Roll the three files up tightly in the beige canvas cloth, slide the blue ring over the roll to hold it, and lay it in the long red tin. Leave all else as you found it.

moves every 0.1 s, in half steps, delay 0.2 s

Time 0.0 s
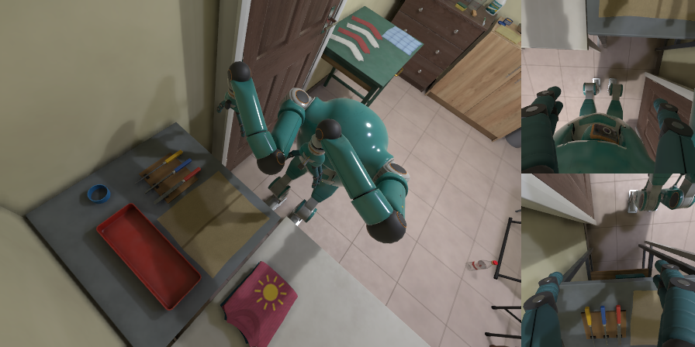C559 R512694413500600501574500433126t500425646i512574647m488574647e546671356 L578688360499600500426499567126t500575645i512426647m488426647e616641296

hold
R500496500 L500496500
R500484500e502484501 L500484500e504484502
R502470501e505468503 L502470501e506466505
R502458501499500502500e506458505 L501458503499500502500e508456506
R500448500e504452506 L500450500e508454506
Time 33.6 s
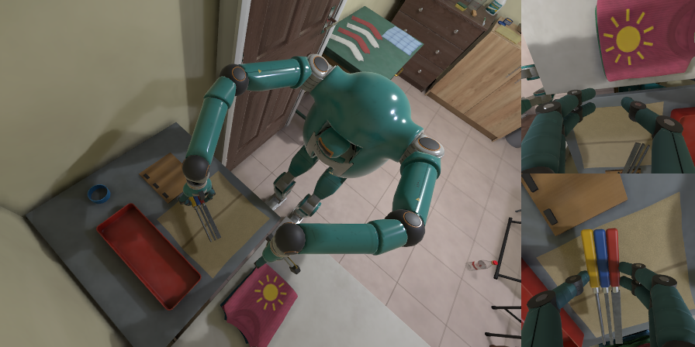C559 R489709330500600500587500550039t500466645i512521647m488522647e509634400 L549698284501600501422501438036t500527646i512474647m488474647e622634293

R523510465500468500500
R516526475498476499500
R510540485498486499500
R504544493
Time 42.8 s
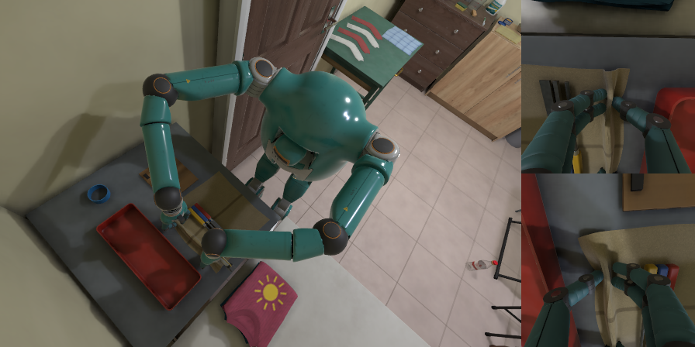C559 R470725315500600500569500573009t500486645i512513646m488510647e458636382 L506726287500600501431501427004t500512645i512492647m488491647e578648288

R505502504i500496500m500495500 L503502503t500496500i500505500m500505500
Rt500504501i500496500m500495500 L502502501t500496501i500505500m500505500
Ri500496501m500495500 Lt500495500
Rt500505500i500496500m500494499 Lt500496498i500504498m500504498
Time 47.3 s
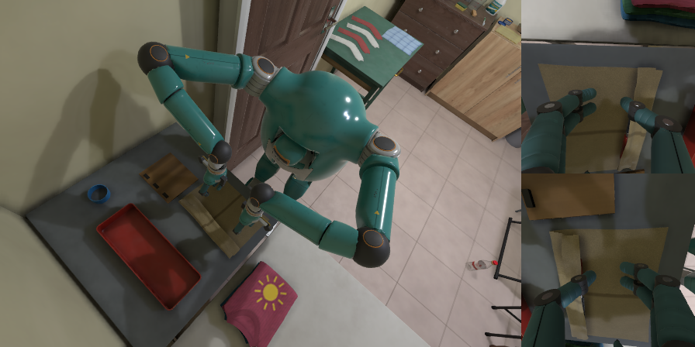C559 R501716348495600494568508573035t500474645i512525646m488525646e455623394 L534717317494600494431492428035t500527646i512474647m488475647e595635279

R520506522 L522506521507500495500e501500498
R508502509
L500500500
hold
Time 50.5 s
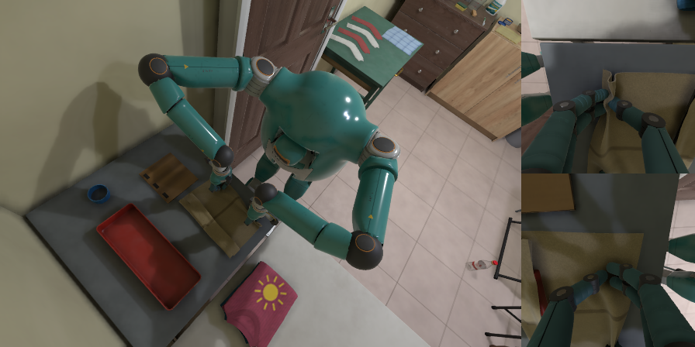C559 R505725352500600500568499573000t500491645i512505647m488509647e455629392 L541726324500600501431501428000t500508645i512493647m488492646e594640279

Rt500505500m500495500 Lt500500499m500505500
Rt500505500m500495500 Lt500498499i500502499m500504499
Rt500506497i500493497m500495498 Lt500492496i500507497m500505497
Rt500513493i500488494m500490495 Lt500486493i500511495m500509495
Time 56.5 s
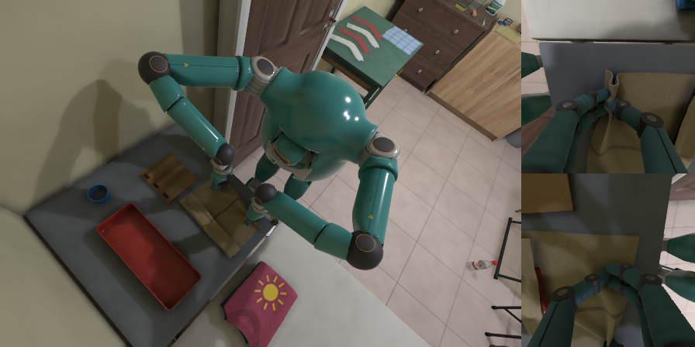C559 R506723353500600500568499573011t500485645i512513646m488512646e455627393 L540726324500600501431501428000t500507645i512495647m488495647e594640279

R506502505
R503504505
R500506503
R500508500
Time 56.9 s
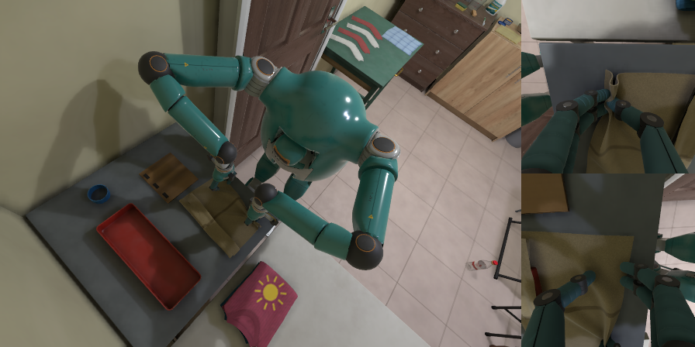C559 R507723354500600500568499573035t500473646i512525647m488525647e455628392 L540726324500600501431501428000t500507645i512495647m488495647e594640279

R501508498
R500508500
R500508500
R500508500
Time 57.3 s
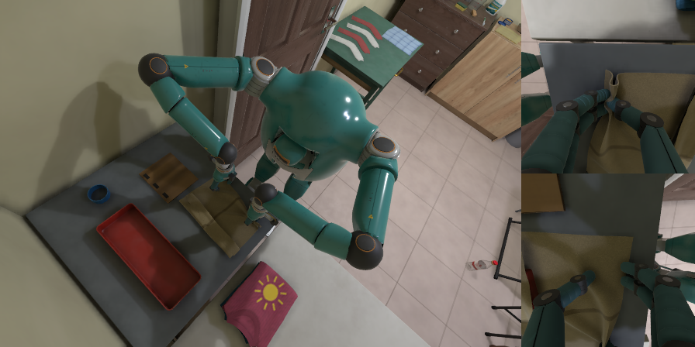C559 R508724354500600500568499573036t500473646i512525647m488525647e455629392 L540726324500600501431501428000t500507645i512495647m488495647e594640279

hold
R500504500
R500504500501500498500
hold
hold
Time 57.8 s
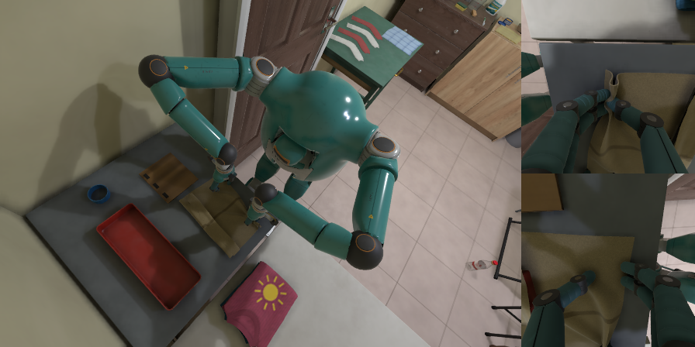C559 R508725354500600500569500573035t500473645i512526647m488525647e455629392 L540726324500600501431501428000t500507645i512495647m488495647e594640279

R498504499t500503501i500495500m500495500
R497504497t500504501
R495504496t500504500i500494500m500495500
R495504496t500505500i500494500m500495500
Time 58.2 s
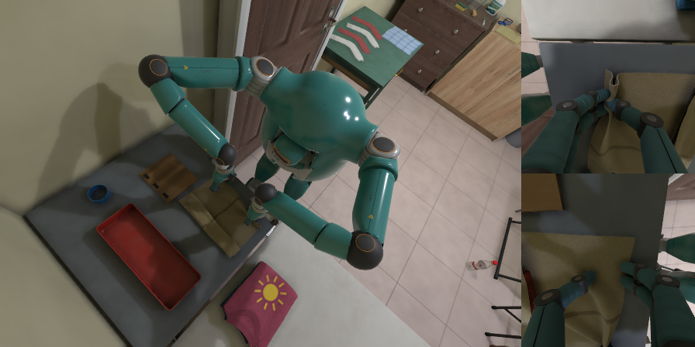C559 R507725354500600500569500573030t500476646i512523647m488522647e455629392 L540726324500600501431501428000t500507645i512495647m488495647e594640279

R495504496t500505500i500494500m500495500
R495504496t500504500i500494500m500495500
R495504496t500505500i500494500m500494500
R495504496t500504500i500494500m500495500
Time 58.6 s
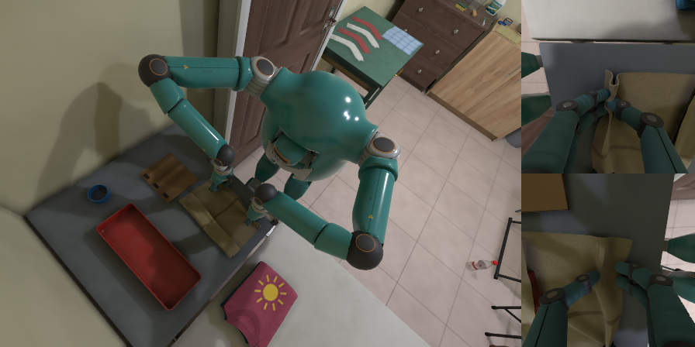C559 R506725353501600500568499573018t500481645i512516647m488517647e455629392 L540726324500600501431501428000t500507645i512495647m488495647e594640279

R495504496t500504501i500494500m500494500
R495504496t500504501i500494500m500494500
R495504496t500504500i500494500m500494500
R495504496t500505500i500494500m500494500
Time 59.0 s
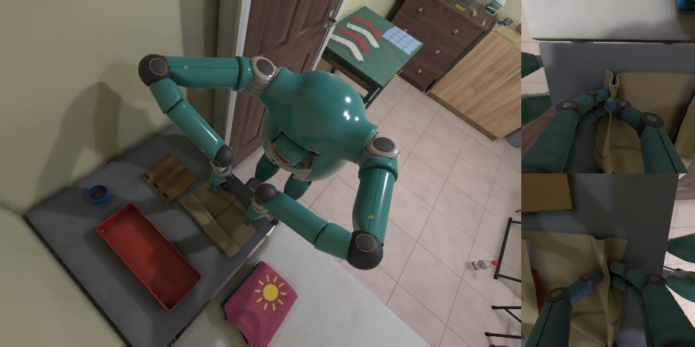C559 R505725352501600501568499573008t500486645i512510647m488511647e454629392 L540726324500600501431501428000t500507645i512495647m488495647e594640279

R495504496t500505500i500494500m500494500
Rt500505500i500494500m500494500
R498506499t500505500m500494500
R498506499t500504498i500496498m500496498
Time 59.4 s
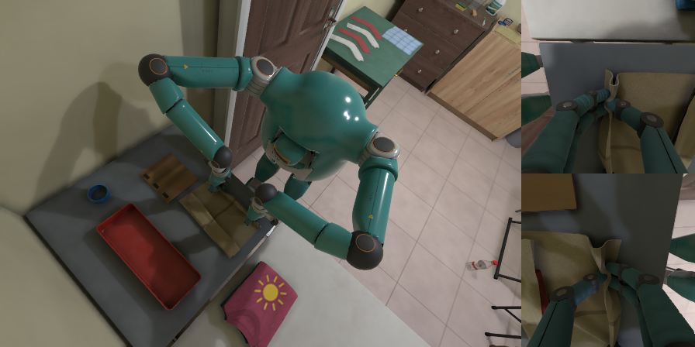C559 R505725351501600501568499573000t500490646i512504648m488505648e454629392 L540726324500600501431501428000t500507645i512495647m488495647e594640279

Rt500511495i500490496m500491496
Rt500517492i500486493m500486493
Rt500518491i500484493m500485493
Rt500518491
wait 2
R498484499 L500482500
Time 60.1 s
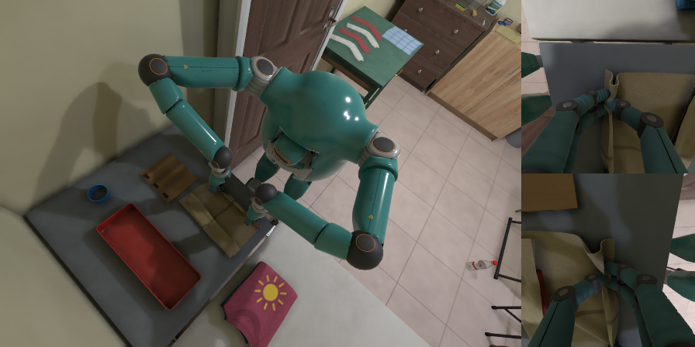C559 R505725351501600501568499573000t500492646i512503647m488503647e454629392 L540726324500600501431501428000t500507645i512495647m488495647e594640279

R495462496 L498460499
R489448491e504462517 L494444492
R486448486 L489442488
R480448478 L480440480
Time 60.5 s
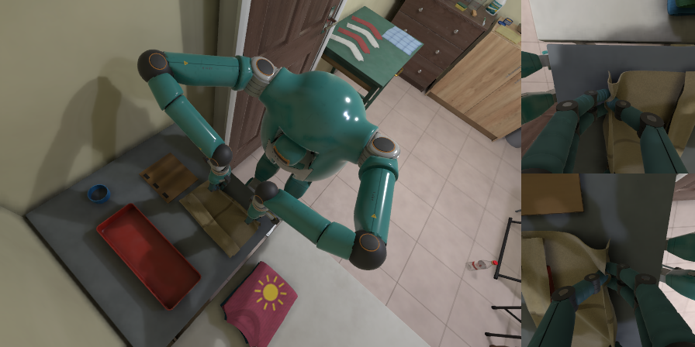C559 R503718350501600501568499573000t500492646i512503648m488503647e455625394 L540718323500600501431501427000t500507645i512495647m488495647e596635279

R473450472 L473440472
R466450463 L464438462501500498500
R459454458 L459444455503500497500
R453464450503500500500 L450454448
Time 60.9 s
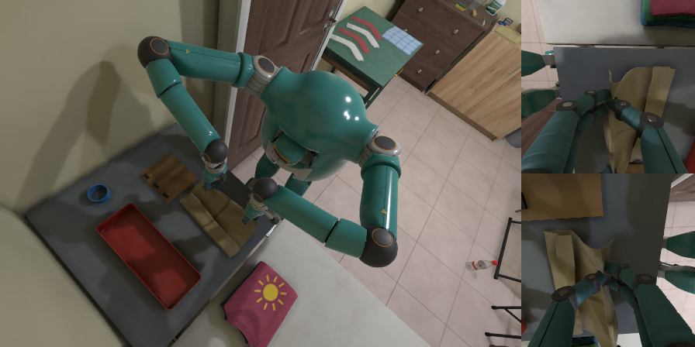C559 R499708345501600501569499573000t500492646i512503648m488503647e455620397 L535707318500600501431501428000t500507645i512495647m488495647e597630280

R449474446504500498500 L442464441503500497500
R447488442e507502477 L438482437
R445502444501500498500e506510471 L438498437501500498500
R450516448501500498500e506518468 L444518440501500498500e457520516
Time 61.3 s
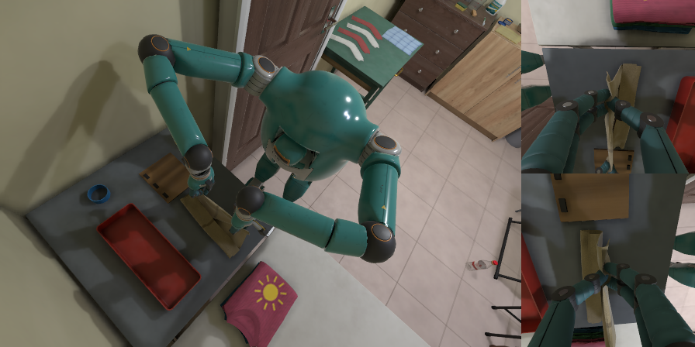C559 R489700334503600503569496573000t500492646i512503648m488503647e456618397 L524697306503600503431504427000t500507645i512495647m488495647e594627281

R456528453501500498500 L448530443501500498500
R461538459501500498500 L453542453501500498500
R467546465503500497500 L461554459501500498500
R473548472 L469558466501500498500
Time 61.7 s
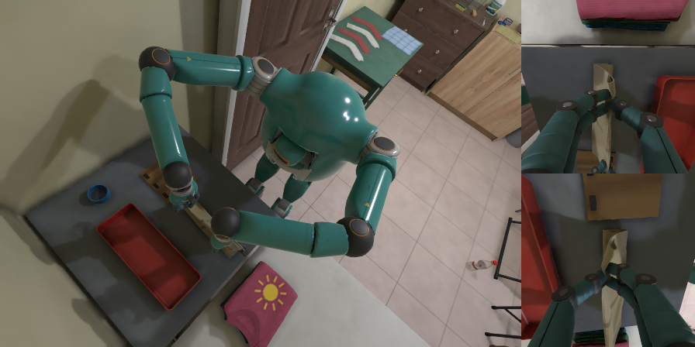C559 R477706322505600505568493573000t500492646i512503648m488503647e457624388 L511703292505600505431507428000t500507645i512495647m488495647e582634286

R483550480501500498500 L475560474501498498500
R488550487501500498500e507528477 L483558483501498498500
R492548491501500498500 L491556489
R497542495 L495550493500500500500
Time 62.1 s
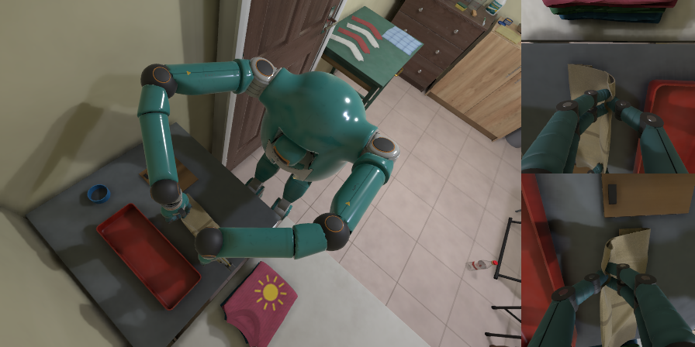C559 R473716317507600507568491573000t500492646i512503648m488503647e458631382 L505716286507600507432510427000t500507645i512495647m488495647e574644291

R498536499i500486492m500487493 L495544496m500512494
R497520497t500511494i500492495m500493495 L495524496t500490494i500507496m500507496
R497508497t500500498i500505498m500505498 L497508497t500502499i500496499m500496499
R495500496t500491499i500513499m500513499 L497500497t500510500i500489500m500489500
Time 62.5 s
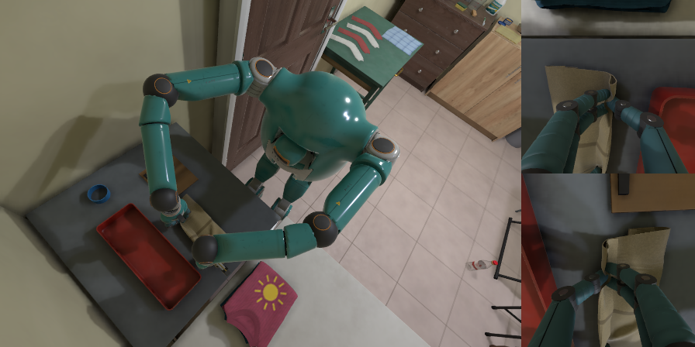C559 R472724316507600507568490573000t500492646i512503647m488503647e459636380 L504725285507600507432510427000t500507645i512495647m488495646e572649294

R495500496t500489501i500514500m500514501 L495500496t500512501i500488501m500488501
R497500495t500491501m500511501 L495500496t500510501i500490501
R497496495i500505501m500505501 L495498496t500504500i500496500
R495476496t500499500i500501500m500501500 L497490497t500501500m500499500
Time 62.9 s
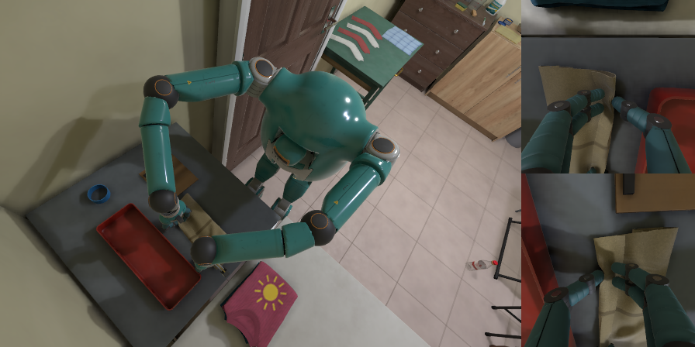C559 R471724315507600507568490573016t500483645i512516647m488516647e459636380 L503725284507600507432510427016t500517646i512484647m488484647e571650295

R494456495 L497478497
R492444491500502500500e503468503 L497470497
R488444490500504500500t500496500i500504500m500504500 L498468499
R476452488497514503500t500488500i500513500m500513500 L501468498502502501500
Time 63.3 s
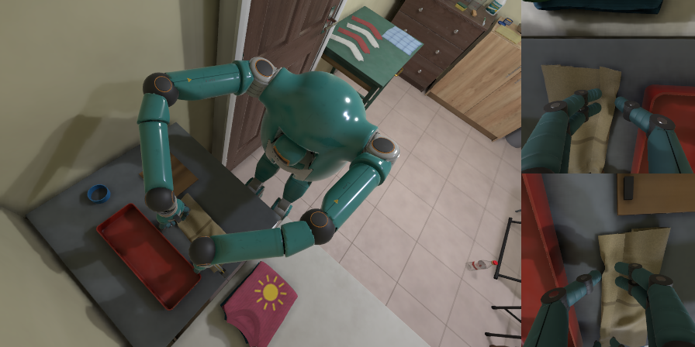C559 R470716314507600507569490572019t500481645i512517647m488517647e459632380 L502721283507600507432510427018t500518645i512483646m488483647e570648295

R463464485496524505500t500480500i500520500m500520500 L506468500503502503500t500504500i500496500m500496500
R456478484498530506500t500475500i500525500m500525500 L515472504505502504500t500512500i500487500m500487500
R454484483496534507500t500478500i500522500m500522500 L523474507505504507500t500520500i500480500m500480500
R453488481494536508500 L535480511508506509500t500525500i500475500m500475500
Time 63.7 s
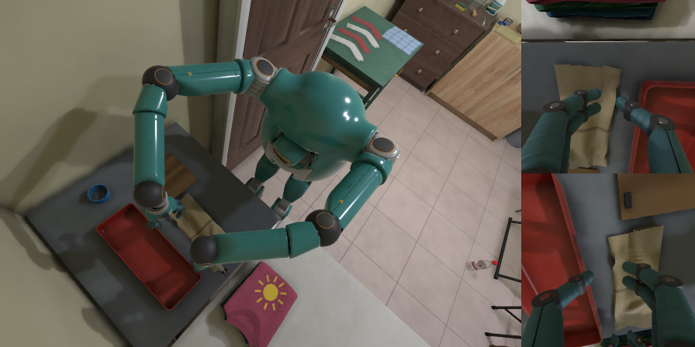C559 R463707311505600504579494560056t500463646i512536647m488536647e460629381 L504714284505599509431510429027t500523646i512479646m488479647e574644291

R452488483494538508500 L547484516511506512500t500523500i500477500m500477500
R450490484495536506500e505494494 L551488520512506513500
R448488487495536506500 L554490519512508513500
R440488499495536506500 L554492519512508513500
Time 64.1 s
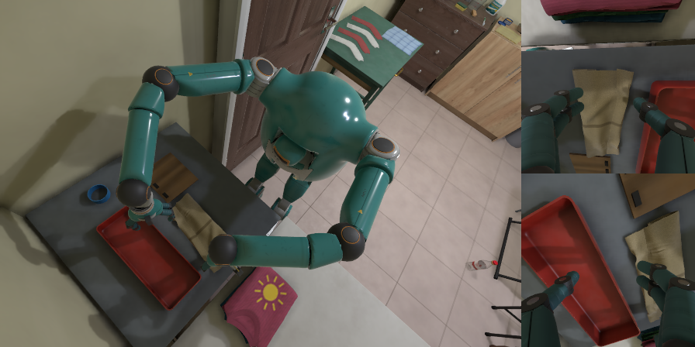C559 R452704307501600499593500536083t500449646i512549647m488549647e460628380 L513710287497599515427508432080t500550646i512452647m488452647e589640282

R430492515495536503500 L553492521514508512500
R419494531495534503500 L551490520514508512500i500499500
R413494544496532502500e483500536 L551490520512508513500
R413496557496528499500e481500539 L553490521512508513500
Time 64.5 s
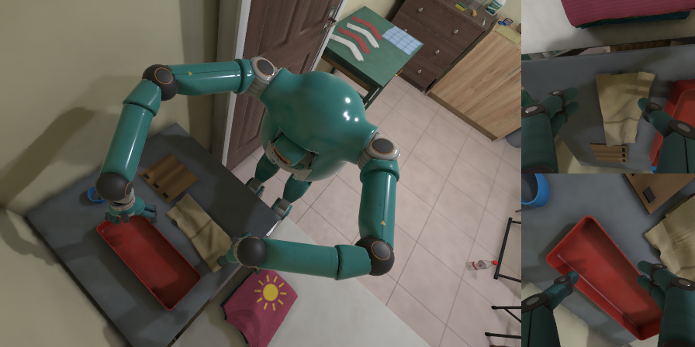C559 R437702310497600495599504510084t500449646i512550647m488550647e458629384 L524708292488596525422506438085t500552646i512450647m488450647e605641275

R415496564497522497500e481506544 L554492519512508513500
R416500568498520499500e484508541 L551490520512508513500
R423504563498518499500e486512532 L548492517511506512500
R454504539498510499500e492506519 L529494512508504506500
